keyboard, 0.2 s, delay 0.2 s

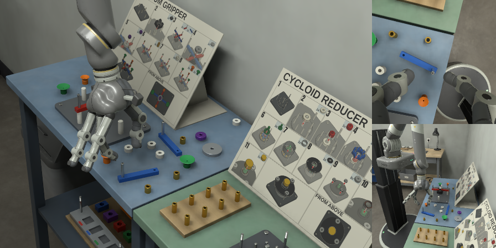R -113 860 1191, 19 96 -19, -69 -1 -72, 50, tips 0 -46 176, 30 125 157, 0 27 178, -30 122 160. Camera 962, 3 55 83, 100 -5 0

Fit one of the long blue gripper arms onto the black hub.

> d2 f3 i2 j2 x25 thumb 0 7 0 middle 0 -2 0
